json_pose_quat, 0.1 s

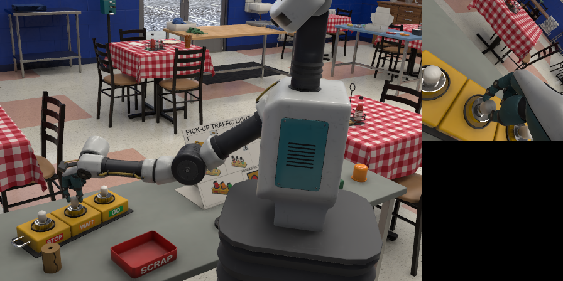R 674 -264 102, 0 0 -100, 87 -50 0, 3, tips 3 34 125, 28 57 126, 7 45 70, -10 42 62, -21 41 56. Base. Camera 20 985 854, 16 -92 -37, -98 -18 4
{"arm": {"position": [0.674, -0.264, 0.102], "rotation": [0.001, 0.865, 0.501, 0.002], "gripper": 0.003, "thumb": [0.003, 0.034, 0.125], "index": [0.028, 0.057, 0.126], "middle": [0.007, 0.045, 0.070], "ring": [-0.010, 0.042, 0.062], "little": [-0.021, 0.041, 0.056]}, "base": [0.000, 0.000, 0.000]}

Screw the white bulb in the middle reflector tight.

{"arm": {"position": [0.674, -0.263, 0.101], "rotation": [0.001, 0.865, 0.502, 0.003], "gripper": 0.000, "thumb": [0.014, 0.042, 0.123], "index": [0.022, 0.049, 0.122], "middle": [0.007, 0.045, 0.069]}}
